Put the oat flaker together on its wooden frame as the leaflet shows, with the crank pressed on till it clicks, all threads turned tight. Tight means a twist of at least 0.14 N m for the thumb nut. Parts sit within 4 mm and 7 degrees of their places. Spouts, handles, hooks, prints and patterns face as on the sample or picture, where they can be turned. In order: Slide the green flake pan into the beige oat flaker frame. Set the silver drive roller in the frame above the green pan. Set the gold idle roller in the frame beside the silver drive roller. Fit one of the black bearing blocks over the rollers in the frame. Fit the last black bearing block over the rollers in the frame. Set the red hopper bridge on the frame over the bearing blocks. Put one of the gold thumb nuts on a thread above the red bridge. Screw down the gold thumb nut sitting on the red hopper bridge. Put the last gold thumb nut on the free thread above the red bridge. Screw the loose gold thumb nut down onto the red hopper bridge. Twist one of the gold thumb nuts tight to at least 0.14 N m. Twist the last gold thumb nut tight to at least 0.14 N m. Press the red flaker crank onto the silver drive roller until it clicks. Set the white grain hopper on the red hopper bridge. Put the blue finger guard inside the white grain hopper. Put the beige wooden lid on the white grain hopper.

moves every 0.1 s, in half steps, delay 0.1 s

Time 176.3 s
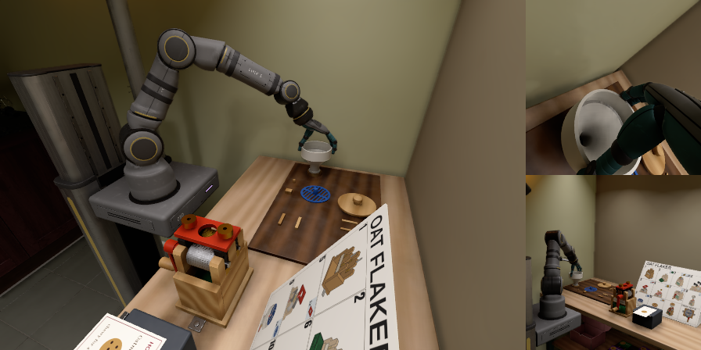C531 R545589438500600501600500490081t514484600i518593602m503591605e447512423

R499466498
R499482498
hold
Rt498512503i500487504
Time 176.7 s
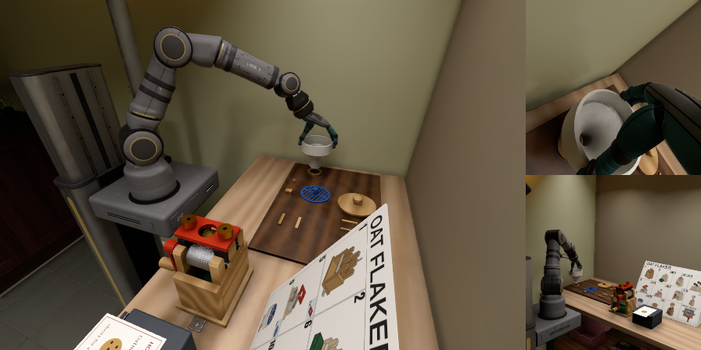C531 R545584438500600501600500490081t514485601i518593601m503592605e446511422

hold
R499494496500502500500
R491478482500510500500
R480456465500518500500
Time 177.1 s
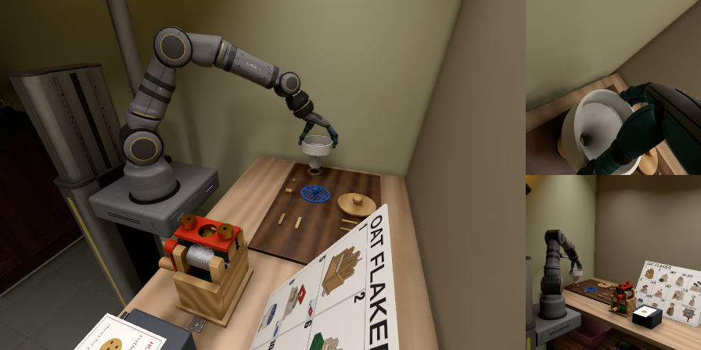C531 R545584438500600501599500489081t513485601i518593601m503592605e446511422

R461442437500530500500
R447436412500538500500
R434434389500544500500
R424436376500546500500t498511502m501488501
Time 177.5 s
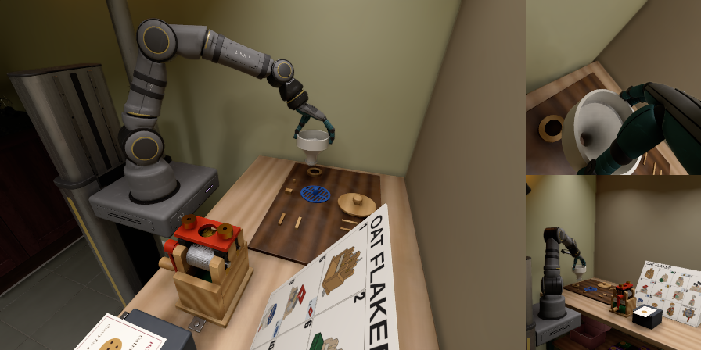C531 R538574427500600501596500472081t513485601i518593601m503592605e439507419

R420440370500548500500
R420442367500548500500
R419446366500546500500
R417448364500546503500
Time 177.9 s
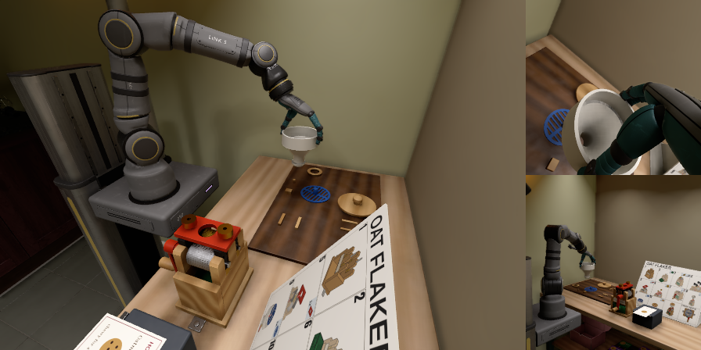C531 R524563405501600501584500446081t513486601i518593601m504592605e425502409

R417450364500544503500t498508502i499486504
R417452364500544503500
R417454364500544500500e441508467
R417456364500544500500e448508472
